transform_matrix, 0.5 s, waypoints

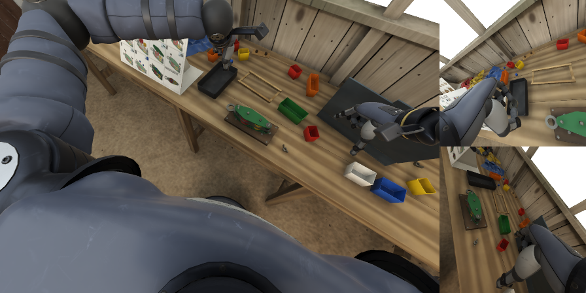R 437 -240 1073, -1 0 -100, 91 42 -1, 71, tips 15 -12 123, 16 104 124, 6 44 75, -10 40 66, -21 39 60. L 581 160 1074, 0 0 -100, -98 -17 0, 9, tips 17 -30 107, 18 -63 109, 6 -45 65, -10 -42 57, -22 -41 52. Base. Head 20 66. Camera 106 20 1479, 38 14 -91, 33 -94 0
right matrix: -0.420 0.907 -0.005 0.437 0.907 0.420 -0.004 -0.240 -0.002 -0.006 -1.000 1.073; gripper: 0.071; thumb: 0.015 -0.012 0.123; index: 0.016 0.104 0.124; middle: 0.006 0.044 0.075; ring: -0.010 0.040 0.066; little: -0.021 0.039 0.060
left matrix: 0.175 -0.985 -0.001 0.581 -0.985 -0.175 -0.003 0.160 0.003 0.001 -1.000 1.074; gripper: 0.009; thumb: 0.017 -0.030 0.107; index: 0.018 -0.063 0.109; middle: 0.006 -0.045 0.065; ring: -0.010 -0.042 0.057; little: -0.022 -0.041 0.052
base: 0.000 0.000 0.000
head: 0.340 1.150

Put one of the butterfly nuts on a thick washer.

right matrix: -0.345 0.939 -0.005 0.469 0.939 0.345 -0.004 -0.288 -0.002 -0.006 -1.000 1.119; gripper: 0.046; thumb: 0.015 0.005 0.121; index: 0.016 0.088 0.121; middle: 0.006 0.044 0.074
left matrix: -0.027 -1.000 -0.002 0.563 -1.000 0.027 -0.001 0.130 0.001 0.002 -1.000 1.045; gripper: 0.000; thumb: 0.017 -0.032 0.105; index: 0.019 -0.057 0.106; ring: -0.011 -0.042 0.058; little: -0.021 -0.041 0.052
